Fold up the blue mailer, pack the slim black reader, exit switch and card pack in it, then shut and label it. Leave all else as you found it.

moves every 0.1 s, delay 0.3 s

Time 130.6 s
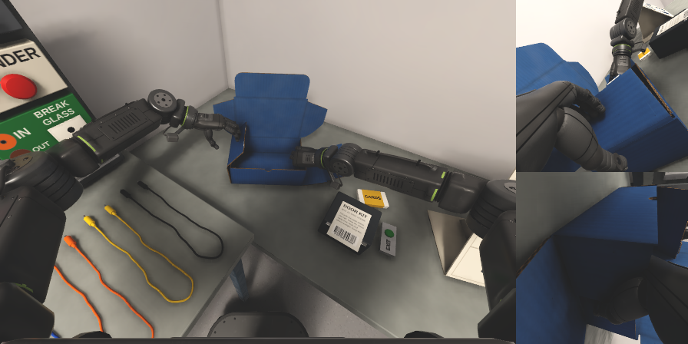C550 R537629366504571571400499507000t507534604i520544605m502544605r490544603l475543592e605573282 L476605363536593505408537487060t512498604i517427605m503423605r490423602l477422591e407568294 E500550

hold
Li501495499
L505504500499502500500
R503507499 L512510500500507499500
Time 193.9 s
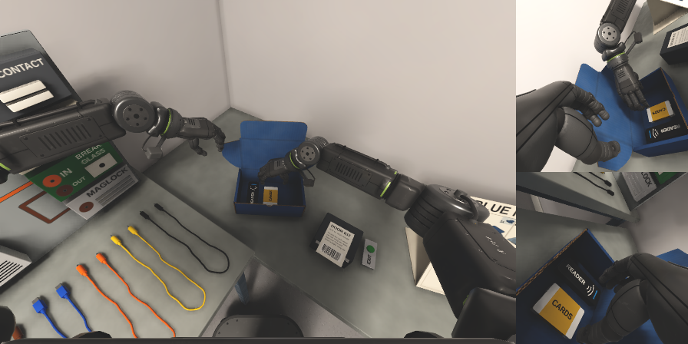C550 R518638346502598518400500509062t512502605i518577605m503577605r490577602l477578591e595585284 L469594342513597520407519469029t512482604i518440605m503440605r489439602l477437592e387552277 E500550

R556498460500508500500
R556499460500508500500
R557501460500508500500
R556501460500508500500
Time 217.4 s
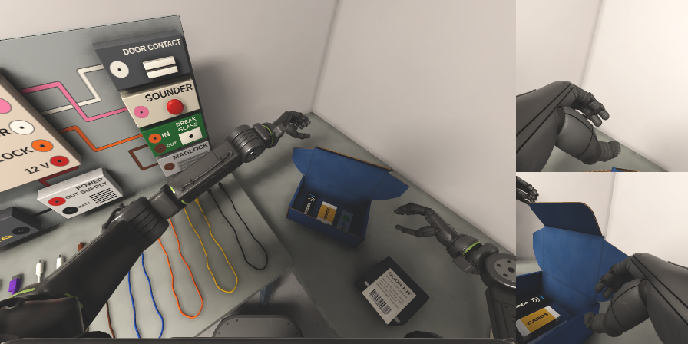C550 R601627308442568545522460589029t513519604i517560605m503560605r490561602l477562592e590612201 L533592362591541509498524403030t513482604i518439606m504440605r490439603l477438591e436600289 E500550

R522493501500517518500 L481563521486492490500
R522493501500517518500 L486546515490494493500
R521493503500518518500 L491525508
R516493509500518518500
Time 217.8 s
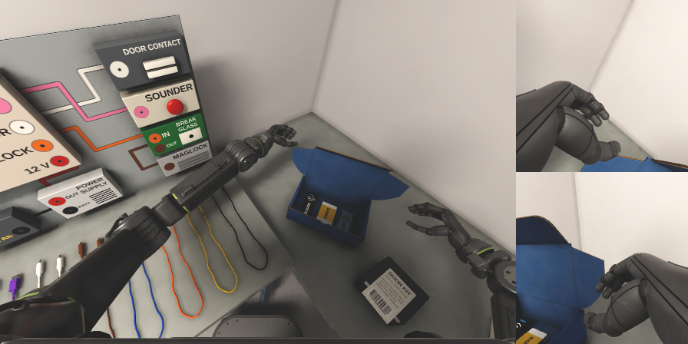C550 R608624309439556556546467583029t513519604i517560605m503560605r490561602l477562592e588613201 L528610369594531510508507401030t513482604i518439606m504440605r490439603l477438591e437603287 E500550

R511494516500518518500
R505495524500517518500
R502495529500517518500
R499495531501517518500
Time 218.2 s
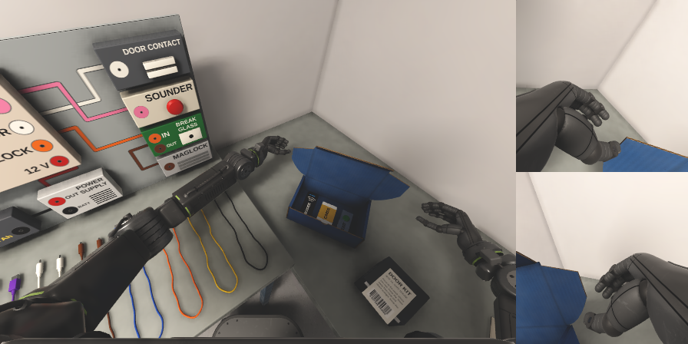C550 R615622311441544568566479572029t513519604i517560605m503560605r490561602l477562592e587614201 L525619373595527512513500401030t513482604i518439606m504440605r490439603l477438591e438603287 E500550

R499495530501517517500
R498496521501513512500
R499497512
hold
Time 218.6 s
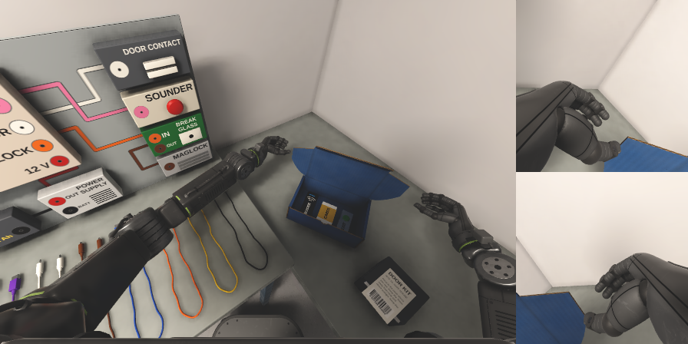C550 R616620320447532578581493558029t513519604i517560605m503560605r490561602l477562592e586617207 L525619373595528512513500401030t513482604i518439606m504440605r490439603l477438591e438603287 E500550

hold
hold
hold
R491500502t500504500i500496500m500495500r500495500l500496500 L505501495t500495500i500506500m500505500r500506500l500506500
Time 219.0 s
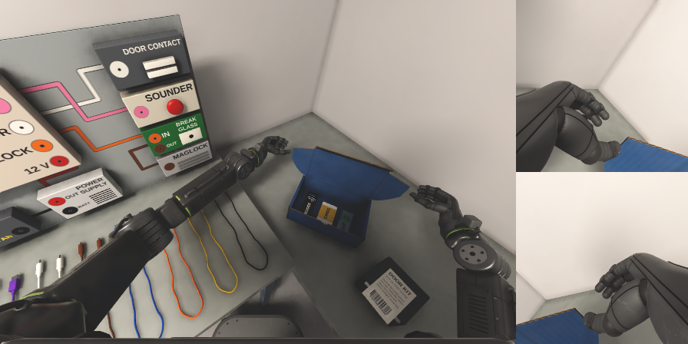C550 R616620325451528583586500551029t513519604i517560605m503560605r490561602l477562592e584619210 L525619372595528512513500401030t513482604i518439606m504440605r490439603l477438591e438603287 E500550

R484501506 L512502491
R478502509500499500500i500496500m500495500r500495500l500496500 L519503487t500495500i500506500m500505500r500506500
R476502510t500503500i500496500m500495500r500495500l500495500 L521503486t500496500i500507500m500505500r500506499l500505500
R475502510t500503500i500496500m500495500r500495500l500495500 L522503486t500496500i500506500m500505500r500506500l500505500e520511490
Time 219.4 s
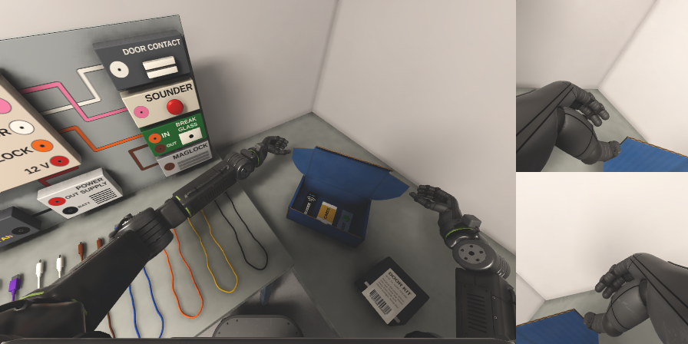C550 R615620325452528583586500550025t513520604i517558605m503558605r490559602l477561592e582620211 L526620372595528512513500401025t513480604i518442606m504442605r490442603l477440592e440604286 E500550

R476502510i500496500m500495500r500495500l500495500 L520503487t500496500i500507500m500505500r500506500l500505500e519510490
R482502507t499503500i500495500m500495500r500495500l500494500 L514502490t500496500i500507499m500505500r500505500l500505500e514506493
Rt499503500i500495500m500495500r500495500l500494500 Lt500496500i500507500m500505500r500500499l500505500e508503496
Rt500503500i500495500m500495500r500495500l500499500 Lt500499500i500506500m500505500l500501500
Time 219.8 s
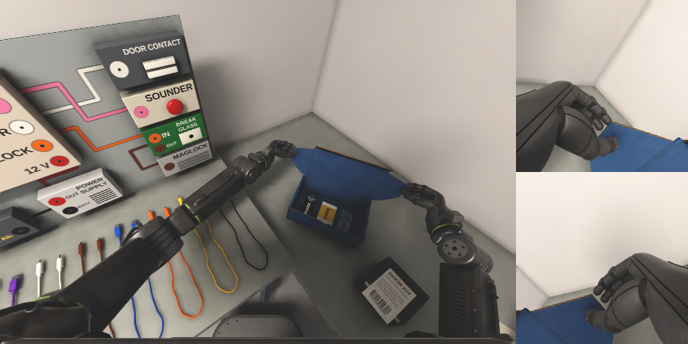C550 R608621329451528583586500551016t513524604i517553605m503552605r490552602l477555592e577623214 L533621368595528512513500401013t513475604i518450606m504448605r489449602l477447592e446608282 E500550

Ri500495500m500495500r500501500 Lt500501500i500501500m500505500l501500500
Rt500499500i500495500m500495500 Lt500498500i500503499m500501500l501500500
Ri500495500 Lt500492498i499505498m500500499
Rt501503499i500499499m500499499r500499500l500498499 Lt501487496i499508497m500501498
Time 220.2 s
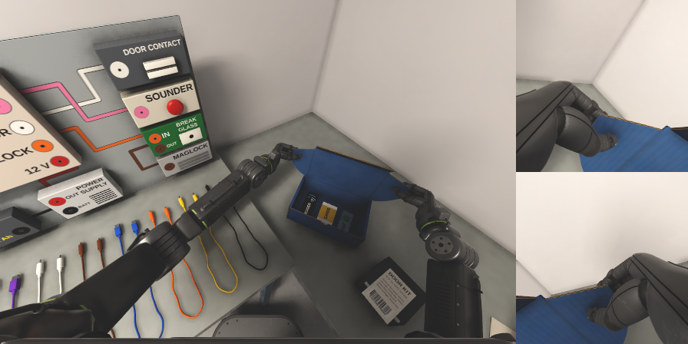C550 R605622330451528583586500551008t512527604i517548605m503546605r490547602l477552592e575624215 L535621367595528512513500401006t513473605i518455606m504454605r489450602l476450592e448609281 E500550

Rt501509498i500497498m501499498 Lt501485495i499509497m500502498r500501500l500501500
Rt502514496i500496497m501498498r500498499
Rr500498499 L500499499500499499500
Ri500497499m500496498 Li499506498l500502500
